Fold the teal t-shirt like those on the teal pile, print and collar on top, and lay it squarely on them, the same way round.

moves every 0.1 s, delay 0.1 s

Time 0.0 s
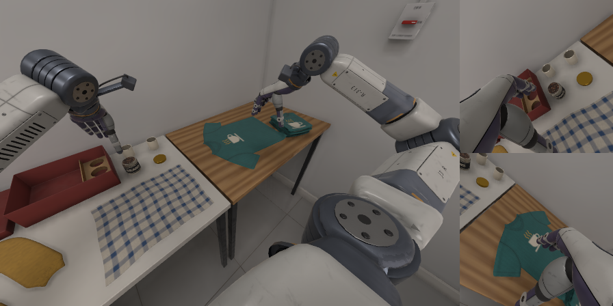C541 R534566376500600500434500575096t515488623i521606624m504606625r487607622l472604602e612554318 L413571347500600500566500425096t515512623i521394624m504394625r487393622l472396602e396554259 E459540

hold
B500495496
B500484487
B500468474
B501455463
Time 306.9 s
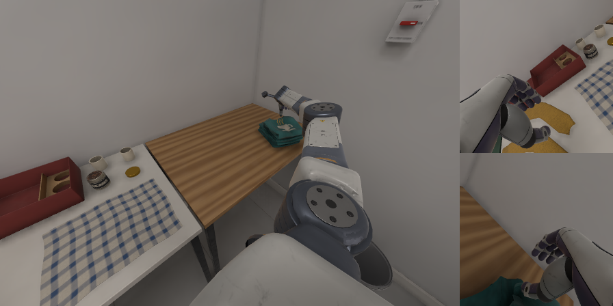C541 R581603474517593531546464581045t515515625i521575626m504575626r487576621l472577609e569559356 L375568246484597520561526425042t515482624i521425626m504425625r488425621l472423609e394558140 E448540

R492478492495502503500
R491479491495501503500
R491480491494501503500
R493481491494501503500
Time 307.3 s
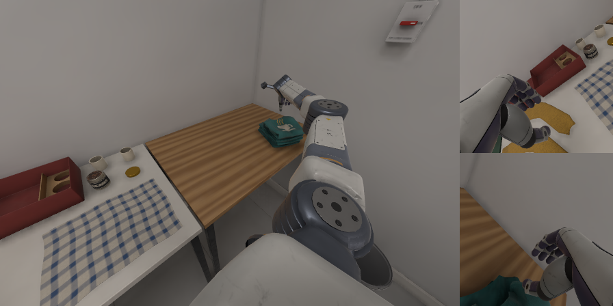C541 R578594470515596525549471582042t515519625i521575626m504575626r487576621l472577609e570557355 L375568246484597520561526425042t515482624i521425626m504425625r488425621l472423609e394558140 E448540

R494481490494500504500
R496483489495500504500
R498484489495500503500
R499486489495500503500
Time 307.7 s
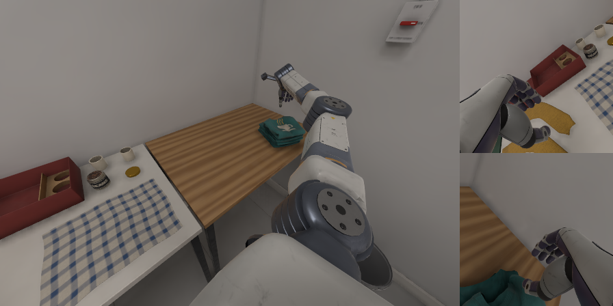C541 R575587466510598518551480584042t515519625i521575626m504575626r487576621l472577609e571555355 L375568246484597520561526425042t515482624i521425626m504425625r488425621l472423609e394558140 E448540

R499488490495500503500
R499490491496500502500
R499492493496500502500
R500495495
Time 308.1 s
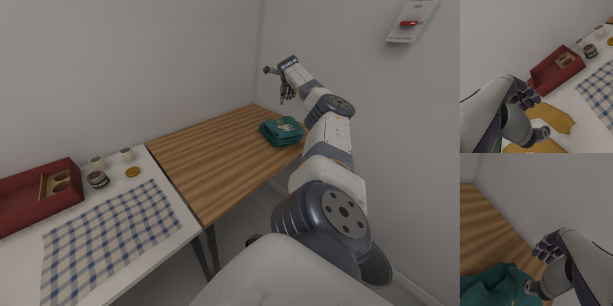C541 R575582462506599511551487585042t515519625i521575626m504575626r487576621l472577609e571554354 L375568246484597520561526425042t515482624i521425626m504425625r488425621l472423609e394558140 E448540

hold
R500499499
hold
hold
R496501497501501500500t500505500i500495500m500495500r500495500l500496500
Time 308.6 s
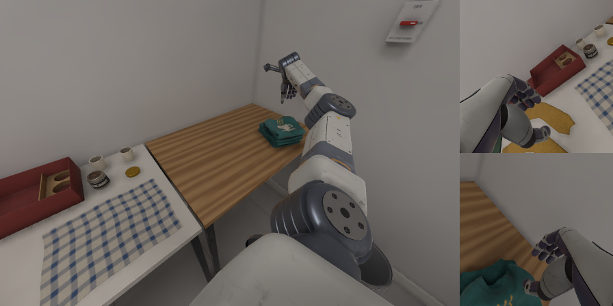C541 R575580460505599509552489585042t515519625i521575626m504575626r487576621l472577609e572553354 L375568246484597520561526425042t515482624i521425626m504425625r488425621l472423609e394558140 E448540

R491501493501501499500t500505499i500497499m500498499l500495500
R485502489502502498500t500504500i500496500m500495500l500497500
R482503486503502498500t500503500i500498500m500499500l500498500
R479505484504503498500t500501500m500498500
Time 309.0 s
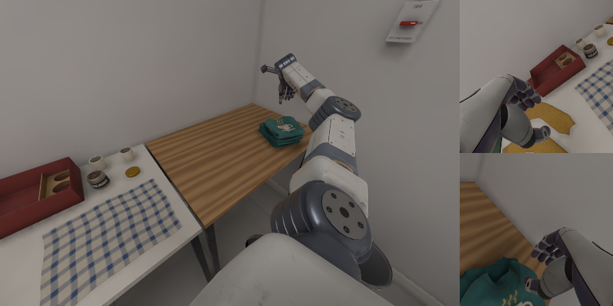C541 R570581457507599511553486584033t515523624i521571625m504571625r487571621l472573609e574555353 L375568246484597520561526425042t515482624i521425626m504425625r488425621l472423609e394558140 E448540

R479507483504503497500t500504500i500498500
R477508481504503497500t500499500i500499500
R475510480505504497500t500499500
R475511480505504496500i500501500
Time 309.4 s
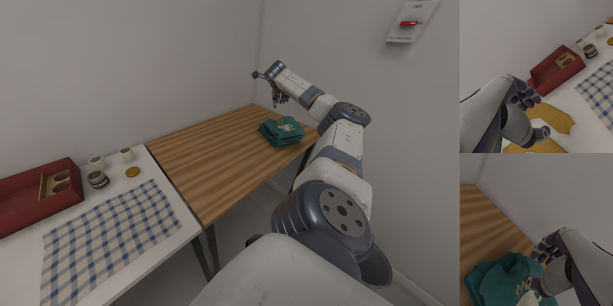C541 R562583450512598517556479580030t515525624i521569625m504570625r487571621l472572610e580557349 L375568246484597520561526425042t515482624i521425626m504425625r488425621l472423609e394558140 E448540

R475512480506504496500
R476514479506504495500
R477517478506505495500
R479520478506505494500
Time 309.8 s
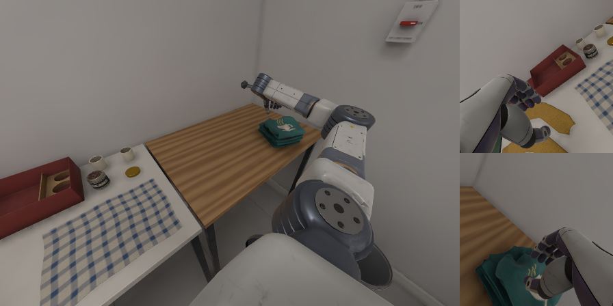C541 R552588442519595525559468574032t515524624i521570625m504570625r487571621l472572610e583558348 L375568246484597520561526425042t515482624i521425626m504425625r488425621l472423609e394558140 E448540

R480522478506505494500
R483523480506504494500
R486523482506504494500
R490523485506504495500
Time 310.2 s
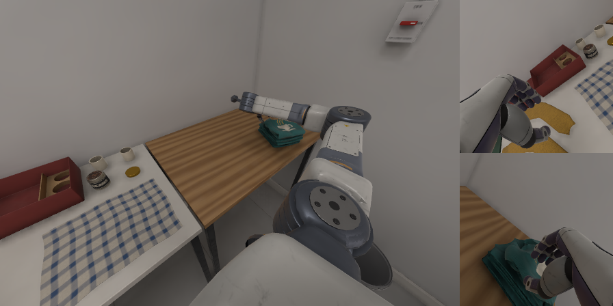C541 R545597434529590532560457567032t515524624i521570625m504570625r487571621l472572610e582559348 L375568246484597520561526425042t515482624i521425626m504425625r488425621l472423609e394558140 E448540

R493522488505503495500
R495521490504503495500
R496520492504502496500
R498517493503502496500
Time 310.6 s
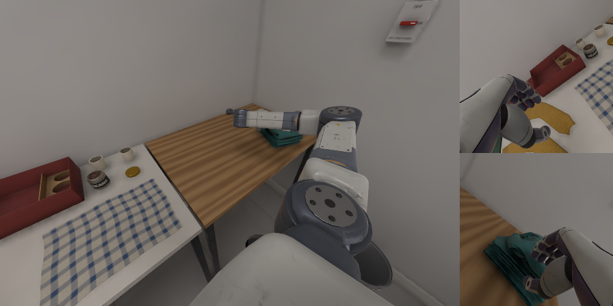C541 R543605429536585537560448561032t515524624i521570625m504570625r487571621l472572610e579559350 L375568246484597520561526425042t515482624i521425626m504425625r488425621l472423609e394558140 E448540

R499513495503501497500
R500507497
R500503499
hold
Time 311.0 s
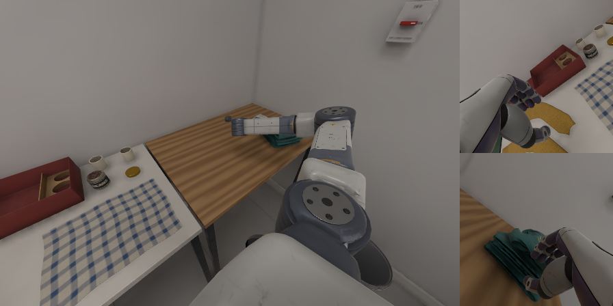C541 R543610428539583540559444558032t515524624i521570625m504570625r487571621l472572610e577560351 L375568246484597520561526425042t515482624i521425626m504425625r488425621l472423609e394558140 E448540

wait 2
R500497502499500501500t500503500i500499500r500498500l500499500
R501493505498500501500t500507499i500496500m500498500
R503490507498500502500t500502500i500499500m500499500
R503488509497500503500t500506499i500497499m500498500
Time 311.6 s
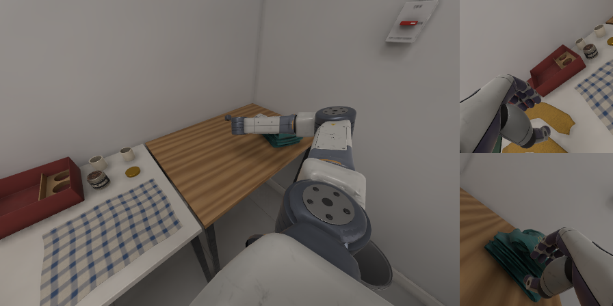C541 R543609429539584539559445559028t515526624i521569625m504570625r487569621l472572610e577560351 L375568246484597520561526425042t515482624i521425626m504425625r488425621l472423609e394558140 E448540

R504486511497500503500t500497500i500501500m500499500
R504486512496500504500
R506487514496500504500
R506488515496500505500
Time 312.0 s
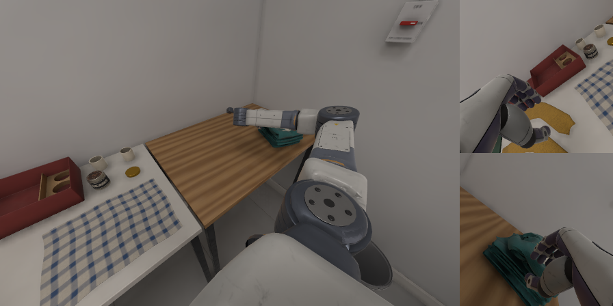C541 R544604432535587535562450561026t515527624i521568625m504568625r487569621l472571610e578559351 L375568246484597520561526425042t515482624i521425626m504425625r488425621l472423609e394558140 E448540

R508491517496500505500
R509493519495500505500
R510494521495500505500
R511495522495499506500
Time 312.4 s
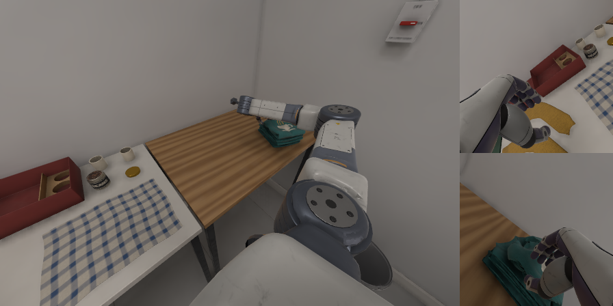C541 R547600439529591529565459564028t515525624i521568625m504568625r487569621l472571610e577559351 L375568246484597520561526425042t515482624i521425626m504425625r488425621l472423609e394558140 E448540

R513496523495499506500
R514496523494499506500
R514497523494499506500
R514497522495499506500e488494506 Le500501500
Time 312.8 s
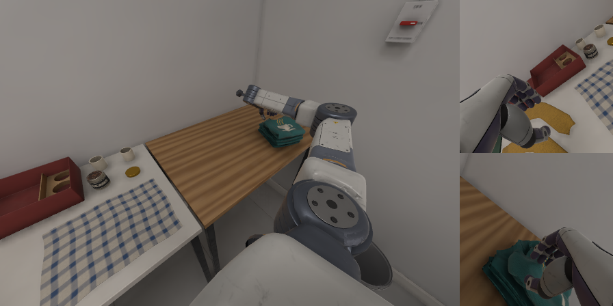C541 R551598448521595522567470568028t515525624i521568625m504568625r487569621l472571610e574558353 L375568246484597520561526425042t515482624i521425626m504425625r488425621l472423609e394558140 E448540

R513499521496500505500e486494507
R512501520496500505500e484495507
R511508518496500504500e482499508
R511513517496500504500e482500507 Le500500499
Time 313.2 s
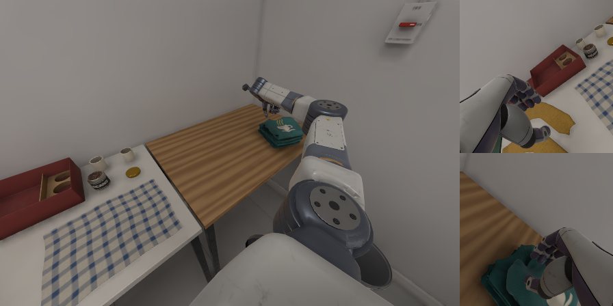C541 R556599456514598515569480570028t515525624i521568625m504568625r487569621l472571610e569557356 L375569246484597520561526425042t515482624i521425626m504425625r488425621l472423609e394559140 E448540

R508517512497500503500
R504519507
R502520502
R501520501
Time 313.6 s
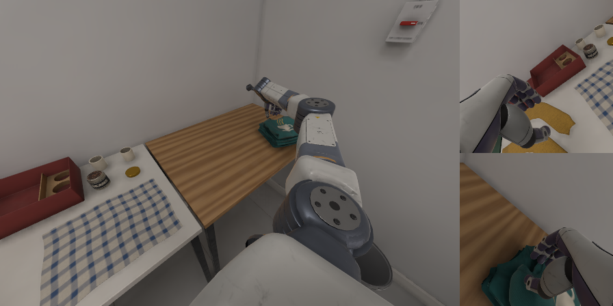C541 R559605461509599510569486571028t515525624i521568625m504568625r487569621l472571610e563557358 L375568246484597520561526425042t515482624i521425626m504425625r488425621l472423609e394558140 E448540

R500518500
R500515500
R500509500
hold
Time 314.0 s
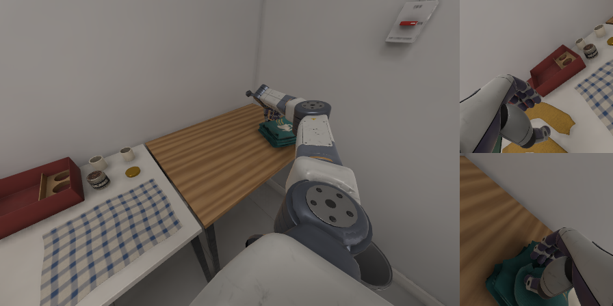C541 R560612461510599510569486571028t515525624i521568625m504568625r487569621l472571610e562559359 L375568246484597520561526425042t515482624i521425626m504425625r488425621l472423609e394558140 E448540

R500500500
Rr500497500l500496500
Rt500503500i500498500m500499500r500495500l500494500
Rt501508499i500495499m500498500
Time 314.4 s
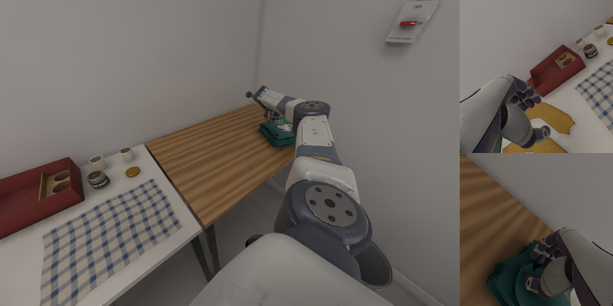C541 R560613461510599510569486571028t515525624i521568625m504568625r487567621l472569610e562559359 L375568246484597520561526425042t515482624i521425626m504425625r488425621l472423609e394558140 E448540

Rt501509498i500495499r500497500
Rt500508498i500495499m500497499r500497500l501498500
Rt500505499m500497499l500497500
Rr500498500
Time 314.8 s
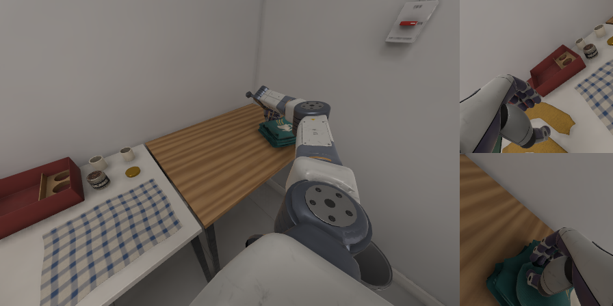C541 R560613461510599510569486571015t516535622i521563624m504565625r487563621l472565610e562559359 L375568246484597520561526425042t515482624i521425626m504425625r488425621l472423609e394558140 E448540

Rt500502500i500498500m500498500r500498500
Rt500502500l500499500
Ri500498500m500498500r500498500l500498500
Rt500502500i500498500m500498500r500498500
Rt500502500i500498500m500498500r500498500l500498500
Rt500502500i500498500m500498500r500498500l501498500
Rt500502500i500498500m500498500r500498500
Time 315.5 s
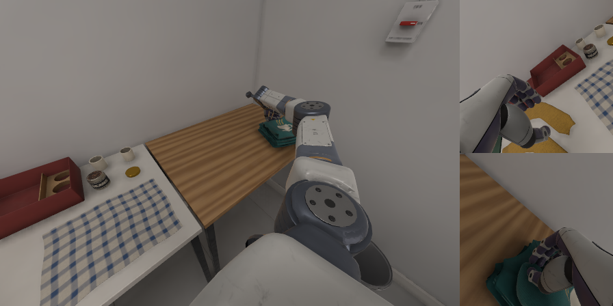C541 R560613461510599510569486571006t516539622i521559624m504561624r487559621l472561610e562559359 L375568246484597520561526425042t515482624i521425626m504425625r488425621l472423609e394558140 E448540

Rt500502500i500498500m500498500r500498500l500498500
Rt500502499i500498499m500498500r500498500l500498500
Rt500503499i500498499m500498500r500498500l500498500
Ri500498500r500498500l500498500
hold
Rm500499500
Ri500498499r500499500
Rt500503500m500499500l500499500
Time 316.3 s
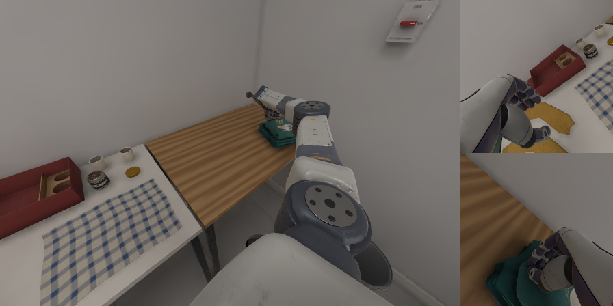C541 R560613461510599510569486571001t516541622i521556624m504557624r487554621l472556610e562559359 L375568246484597520561526425042t515482624i521425626m504425625r488425621l472423609e394558140 E448540

hold
Rm500499500r500499500
Rt500503499i499497500l500499500
Rm500498500r500499500
Rt500503499i500496499r500499500l500499500
Rt500504499i500496499r500498500l500499500
Rm500499500l500499500
hold
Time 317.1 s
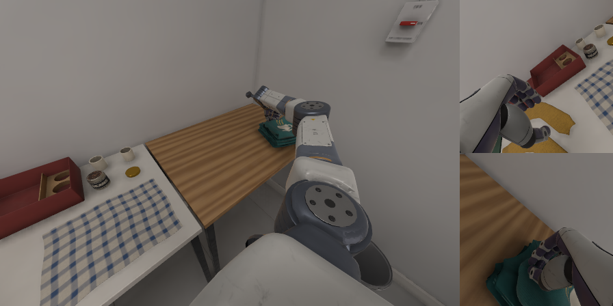C541 R560613461510599510569486571000t515541623i521556625m504555625r487552622l472554610e562559359 L375568246484597520561526425042t515482624i521425626m504425625r488425621l472423609e394558140 E448540

R500499500t501505499i500495499m500498500r500499500l500499500
R500497500
R499494500t500506498r500499500l500498500
R499491500t500507498i499494498m500498499r500498500
R498490501500500499500
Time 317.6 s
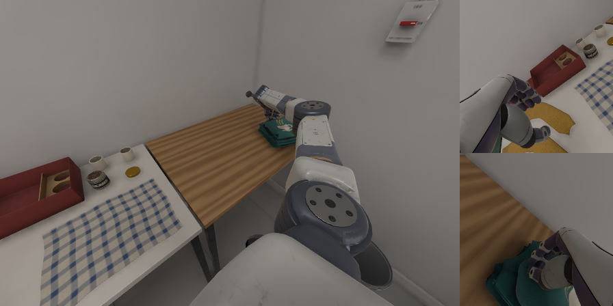C541 R559611461510599510569486571000t516541623i521555625m504554625r487551622l472553610e562559359 L375568246484597520561526425042t515482624i521425626m504425625r488425621l472423609e394558140 E448540

R497491502501500499500
R495492503501500499500l501499500
R494494504502500498500
R492496505502500498500
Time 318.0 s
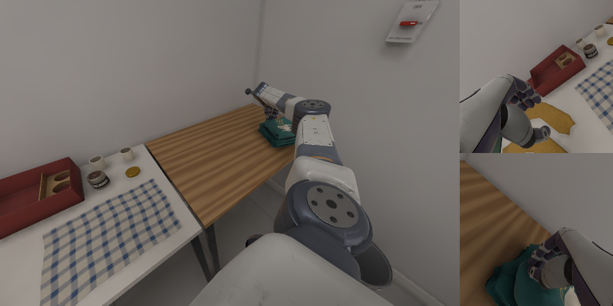C541 R558608462511599511569485571000t515541623i521556626m504554625r487550622l472552610e561558359 L375568246484597520561526425042t515482624i521425626m504425625r488425621l472423609e394558140 E448540

R490498506502500498500
R490501507502500498500
R491505507
R493509506501500499500
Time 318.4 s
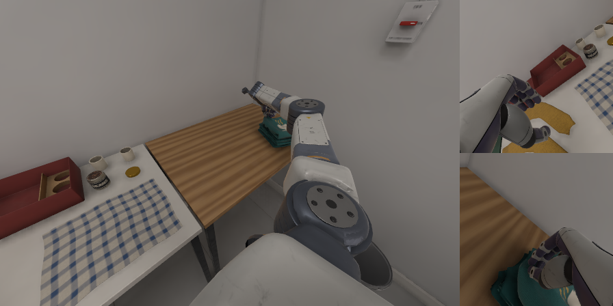C541 R555607464513598514569481570000t515542623i521556626m504554625r487550622l473551610e557558360 L375568246484597520561526425042t515482624i521425626m504425625r488425621l472423609e394558140 E448540

R496511504
R498511502
R500510500
R500508498
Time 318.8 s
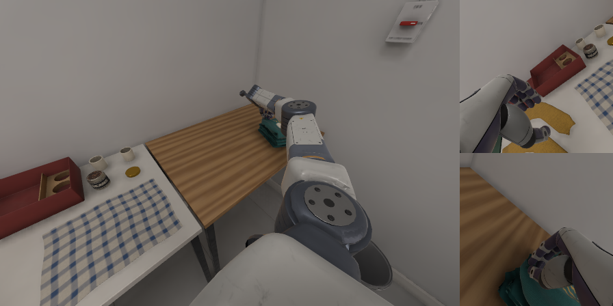C541 R553611466514598515569479570000t515542623i521556626m504554625r487550622l473551610e553560361 L375568246484597520561526425042t515482624i521425626m504425625r488425621l472423609e394558140 E448540

R502507497499500501500
R502505498
hold
hold
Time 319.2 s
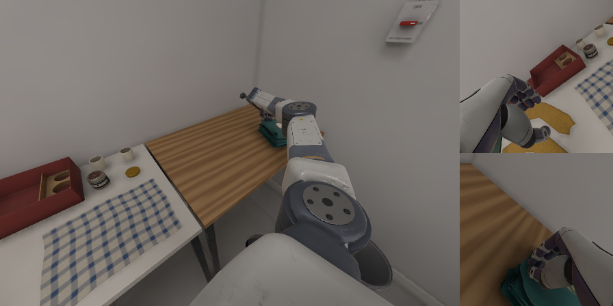C541 R554613465513598514569481570000t515542623i521556626m504554625r487550622l473551610e554561361 L375568246484597520561526425042t515482624i521425626m504425625r488425621l472423609e394558140 E448540

hold
R500500499i500494498
Rt500501499i500498499m500501500r500504500l499504500
R499500499t500494501i500503500m500505501r500508500l500507500
R498500499t500491501i500505500m500507501r501508500l499512500
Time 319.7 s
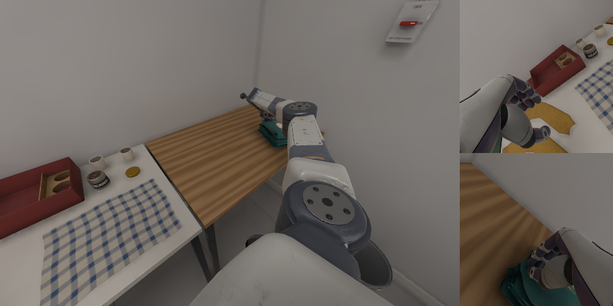C541 R554614465513598514569481570000t515541623i521556625m504555625r487552622l473553610e555561361 L375568246484597520561526425042t515482624i521425626m504425625r488425621l472423609e394558140 E448540

R498500498t500487501i500510500m500509500r500511500l500508500
R498499498t500493500i500506500m500505500r500507500l500506500
R499499498t500493500i500506500m500506500r500508500l500508500
R498499498t500494500i500504500m500505500r500506500l500508500
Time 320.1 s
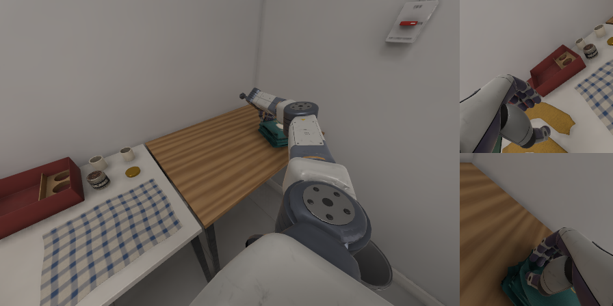C541 R553613464513598514569481570018t515530624i521564625m504563625r487563622l472563610e555561361 L375568246484597520561526425042t515482624i521425626m504425625r488425621l472423609e394558140 E448540

R498498499t500496500
R498497499t500496500i500504500m500504500r500504500l500504500
R500493499500499500500r500503500
R500488500500498500500
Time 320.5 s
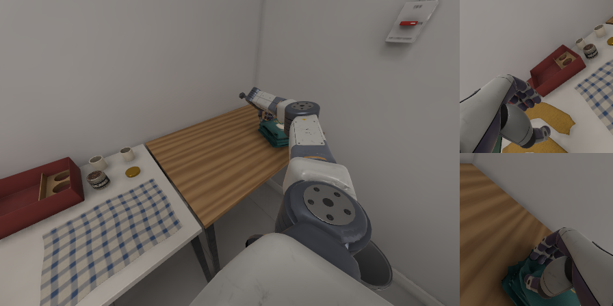C541 R552612464513598514569481570028t515525624i521569625m504569625r487569622l472571610e556560361 L375568246484597520561526425042t515482624i521425626m504425625r488425621l472423609e394558140 E448540

R501483500500498500500
R501480500500497500500e505491498 Le500501500
R501478500500496500500
R502477500500495500500
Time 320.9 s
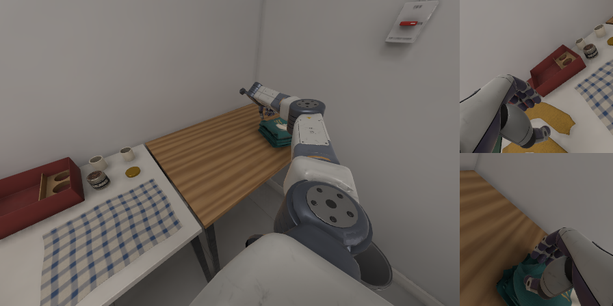C541 R553606464513598514566481573031t515524624i521570625m504570625r487571622l472572610e558558360 L375568246484597520561526425042t515482624i521425626m504425625r488425621l472423609e394558140 E448540

R504477499499494500500
R508477499499492501500
R512477498499490501500
R516477496498489502500
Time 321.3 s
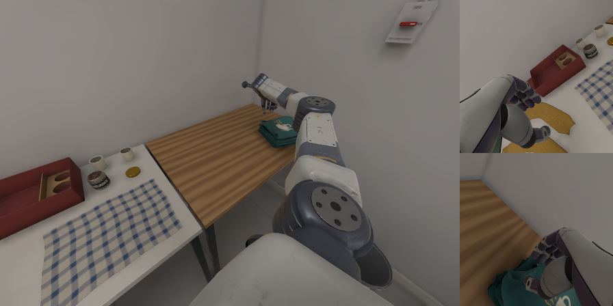C541 R554597463511598515559482579031t515524624i521570625m504570625r487571622l472572610e563556358 L375569246484597520561526425042t515482624i521425626m504425625r488425621l472423609e394559140 E448540

R519477494497488502500
R521478494497487502500
R523479494497487502500
R523480493497486502500
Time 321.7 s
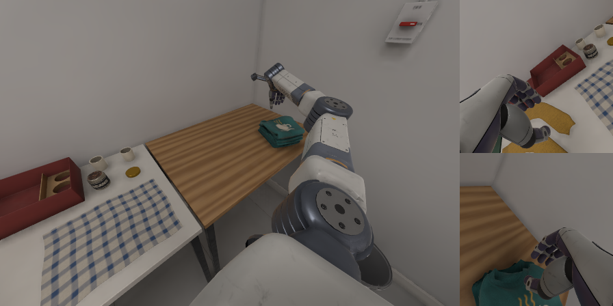C541 R562588461506599512545486588031t515524624i521570625m504570625r487571622l472572610e571555355 L375568246484597520561526425042t515482624i521425626m504425625r488425621l472423609e394559140 E448540

R522481493497486501500
R521482493497486501500
R520483493497487501500
R520483493497487501500
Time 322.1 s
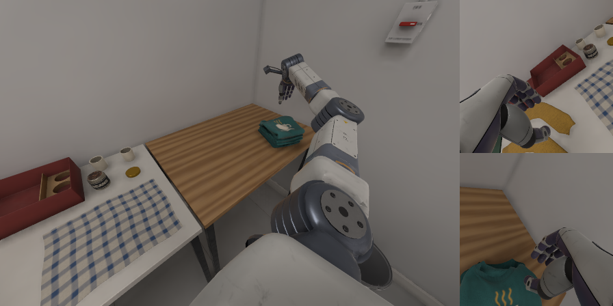C541 R571580458502600509528491596031t515524624i521570625m504570625r487571622l472572610e576555352 L375568246484597520561526425042t515482624i521425626m504425625r488425621l472423609e394559140 E448540

R520485493498487500500
R520486493497487500500
R519487493497487500500
R517488494497487500500
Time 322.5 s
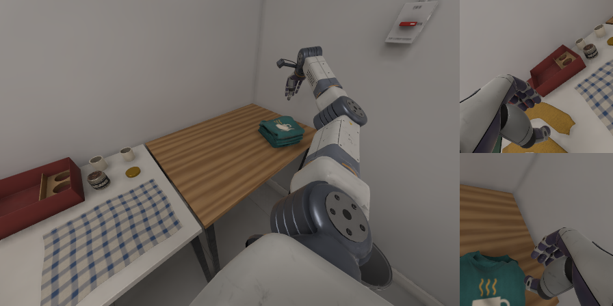C541 R578574455500600505510495599031t515524624i521570625m504570625r487571622l472572610e577554351 L375568246484597520561526425042t515482624i521425626m504425625r488425621l472423609e394559140 E448540

R516490494498488500500
R515491494498489500500
R515493494498491500500
R513494495498492499500
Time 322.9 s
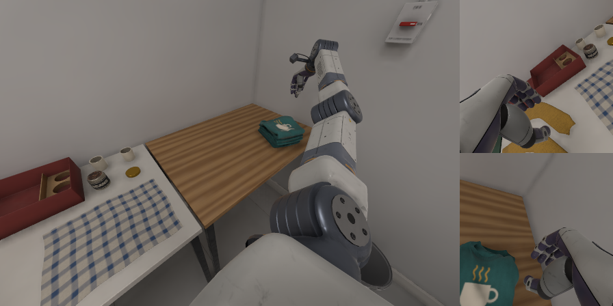C541 R585570453499600502494498600031t515524624i521570625m504570625r487571622l472572610e575551352 L375568246484597520561526425042t515482624i521425626m504425625r488425621l472423609e394559140 E448540

R510496496499493499500
R507496497499494499500
R504498498
hold
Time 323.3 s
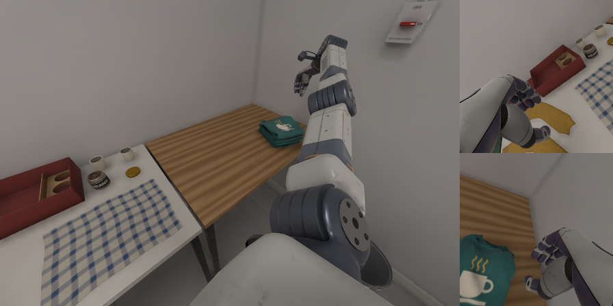C541 R589568451500600500485500599031t515524624i521570625m504570625r487571622l472572610e570545354 L375568246484597520561526425042t515482624i521425626m504425625r488425621l472423609e394559140 E448540

hold
R501501500
hold
hold
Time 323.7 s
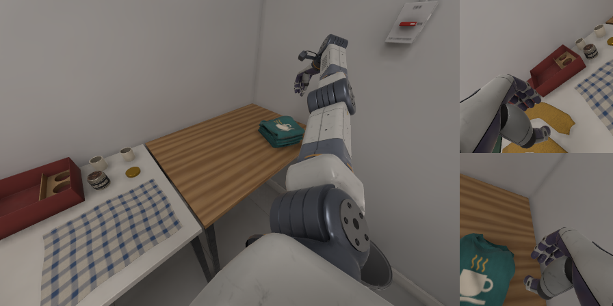C541 R589568451500600500485500599031t515524624i521570625m504570625r487571622l472572610e569543354 L375568246484597520561526425042t515482624i521425626m504425625r488425621l472423609e394559140 E448540

R499503502501503500500t500498500i500501500m500501500r500501500l500502500
R498506504502505500500
R497510506503508501500
R496513508503510501500
